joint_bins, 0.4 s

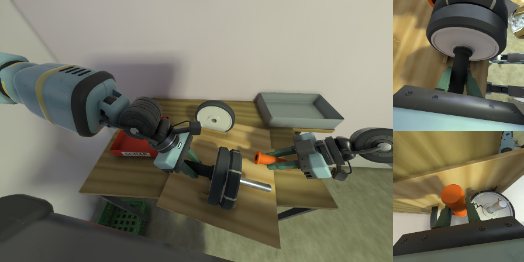R joints 111 65 -84 116 -67 51 -47, 478 -174 789, 5 71 -71, -100 7 0, 31. L joints 146 41 -118 128 -76 37 -19, 402 54 797, -4 -55 -83, -100 9 -1, 31. Torso joints 262. Base. Head 12 49. Camera 234 16 1160, 65 13 -75, 20 -98 0

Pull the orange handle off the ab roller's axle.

117 99 123 106 115 114 130 0 128 128 128 128 128 128 128 0 128 128 128 128 128 128
